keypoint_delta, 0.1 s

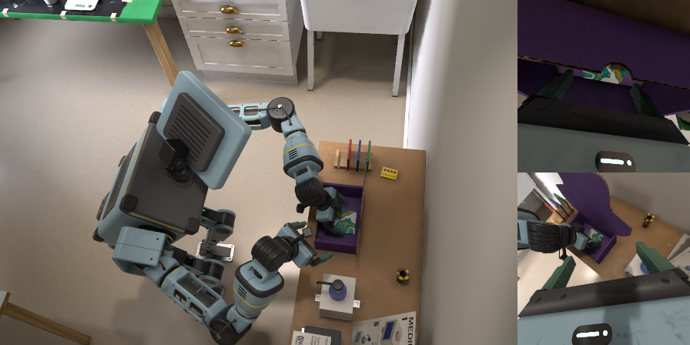R -12 1341 503, 57 71 42, 60 -1 -80, 110. L 81 1569 666, 50 86 -9, 20 -1 98, 104. Base. Camera 1615, -11 87 48, 99 13 0

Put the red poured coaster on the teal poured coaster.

R500500500 L487451506497502502508495500 B500500500
